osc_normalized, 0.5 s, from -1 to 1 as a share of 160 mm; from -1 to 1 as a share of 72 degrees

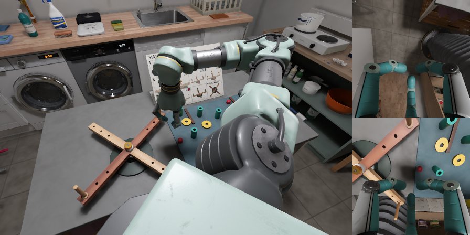R 288 -433 155, 0 0 -100, -92 -39 0, 24, tips 0 -20 133, 17 10 132, -17 10 133. L 382 318 295, 0 0 -100, 3 -100 0, 22, tips 0 19 133, 17 -10 133, -16 -9 133. Base. Head -61 47. Camera 64 -70 633, 33 -59 -73, -87 -49 0

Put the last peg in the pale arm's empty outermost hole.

[-0.238, -0.417, -0.023, 0.000, 0.002, -0.087, 0.66, 0.000, 0.000, 0.000, 0.000, 0.000, 0.000, 0.000, 0.000, 0.000, 0.000, 0.002, 0.000, 0.000, 0.000, 0.000, 0.69, 0.000, 0.000, 0.000, 0.000, 0.000, 0.000, 0.000, 0.000, 0.000, 0.000, 0.000, 0.000, 0.000, 0.000]
